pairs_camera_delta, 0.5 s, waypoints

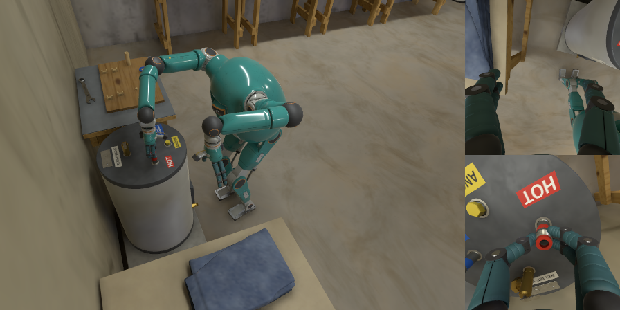R -382 -10 1556, -4 69 72, -1 72 -69, 15, tips 0 -16 144, 12 15 146, -12 17 146. L -77 62 1275, -3 69 73, -52 -63 57, 126, tips 0 75 145, 12 -74 147, -12 -74 147. Base. Camera 2001, 3 -69 -73

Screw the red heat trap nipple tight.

R: position x=+0 y=+1 z=-1 rotation rx=-2.3 ry=+46.4 rz=+48.7 grip=-15 thumb thumb_x=+0 thumb_y=+27 thumb_z=-15 index index_x=+0 index_y=-19 index_z=-9 middle middle_x=+0 middle_y=-22 middle_z=-9 | L: position x=+0 y=+0 z=+0 | base forward=+0 left=+0 turn_left=+0.0
